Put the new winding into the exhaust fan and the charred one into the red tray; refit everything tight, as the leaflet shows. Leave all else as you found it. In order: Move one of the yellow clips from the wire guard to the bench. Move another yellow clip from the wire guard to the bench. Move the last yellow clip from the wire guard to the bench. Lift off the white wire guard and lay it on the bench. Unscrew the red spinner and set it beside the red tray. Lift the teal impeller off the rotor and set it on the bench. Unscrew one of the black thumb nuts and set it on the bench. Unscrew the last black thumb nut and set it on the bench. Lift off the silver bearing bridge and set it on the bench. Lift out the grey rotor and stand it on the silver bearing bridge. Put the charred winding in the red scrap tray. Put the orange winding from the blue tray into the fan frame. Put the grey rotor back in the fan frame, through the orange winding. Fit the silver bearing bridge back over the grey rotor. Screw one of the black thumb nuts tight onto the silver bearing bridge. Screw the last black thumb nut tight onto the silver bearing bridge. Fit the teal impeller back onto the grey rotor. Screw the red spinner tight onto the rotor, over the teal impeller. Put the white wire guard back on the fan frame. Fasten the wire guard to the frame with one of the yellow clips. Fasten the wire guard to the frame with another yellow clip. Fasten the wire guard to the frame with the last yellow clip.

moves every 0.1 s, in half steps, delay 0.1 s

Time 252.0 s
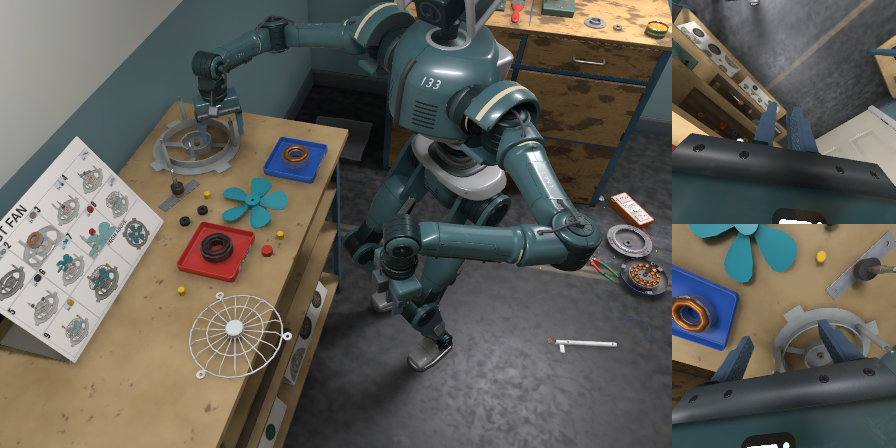C549 R420737537500600500406500466087e454700598 L521734397500600500533500405020e598688397

B489490484
hold
hold
hold
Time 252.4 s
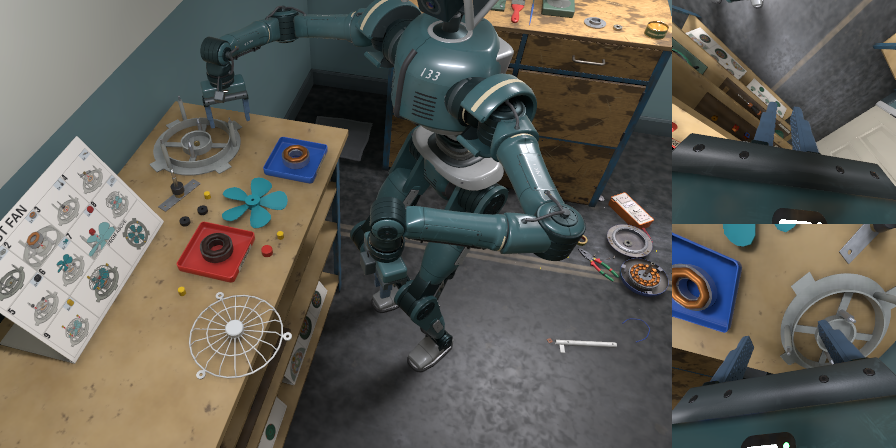C549 R422737548500600499405500470087e460700611 L517734404500600500529500404020e592688402

hold
hold
hold
hold
R538504494500492500510
